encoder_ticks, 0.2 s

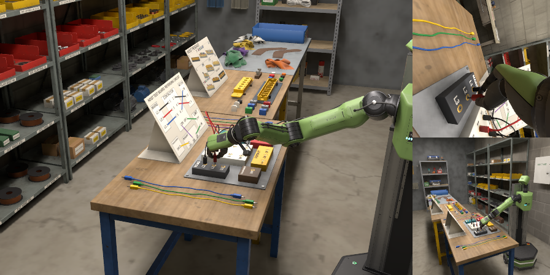R joints 29 58 82 -102 22, 418 -668 879, -46 -36 -81, 53 -85 8, 1, tips 14 35 124, 16 58 126, 7 45 63, -10 43 56. Torso joints 539. Base. Camera 1854 181 1676, -78 -48 -40, -53 85 1
2372,2706,2983,892,2293,1,14,35,124,16,58,126,7,45,63,-10,43,56,539,0,0,2048

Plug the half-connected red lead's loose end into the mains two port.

2371,2705,2982,894,2294,0,16,46,121,18,47,122,7,45,63,-10,43,56,539,0,0,2048
